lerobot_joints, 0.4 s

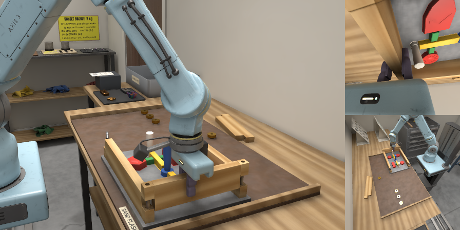R joints 39 35 4 111 -11 39 -45, 449 -277 79, 2 2 -100, 0 100 2, 19. Torso joints 517. Base. Camera 162 -840 445, 39 86 -32, 91 -41 1
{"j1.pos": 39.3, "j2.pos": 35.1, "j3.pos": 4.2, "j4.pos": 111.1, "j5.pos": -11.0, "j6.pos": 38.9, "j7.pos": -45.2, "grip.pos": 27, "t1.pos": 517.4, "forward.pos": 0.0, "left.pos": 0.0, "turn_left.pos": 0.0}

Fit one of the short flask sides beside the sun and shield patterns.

{"j1.pos": 39.4, "j2.pos": 35.4, "j3.pos": 4.2, "j4.pos": 111.2, "j5.pos": -10.8, "j6.pos": 38.3, "j7.pos": -45.1, "grip.pos": 0, "t1.pos": 517.4, "forward.pos": 0.0, "left.pos": 0.1, "turn_left.pos": 0.0}
